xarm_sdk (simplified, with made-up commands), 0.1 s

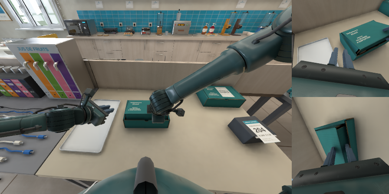R 450 -51 110, 51 -1 -86, -86 1 -51, 31. L 454 178 139, 74 -35 -57, -55 -80 -23, 17. Base. Head 0 40. Camera 114 0 500, 77 0 -64, 0 -100 0
right.set_servo_cartesian([450.2, -50.8, 110.3, -149.0, -0.2, -91.0])
right.set_gripper_position(243)
left.set_servo_cartesian([454.1, 178.0, 138.9, -158.6, -52.0, -51.7])
left.set_gripper_position(130)
base.move(0.0, 0.0, 0.0)
head.move(-0.1, 40.0)

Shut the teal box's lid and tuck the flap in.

right.set_servo_cartesian([448.8, -51.6, 108.9, -158.3, -0.1, -91.0])
right.set_gripper_position(400)
left.set_servo_cartesian([460.6, 184.5, 142.1, -159.6, -45.4, -57.7])
left.set_gripper_position(295)
head.move(-0.1, 40.2)
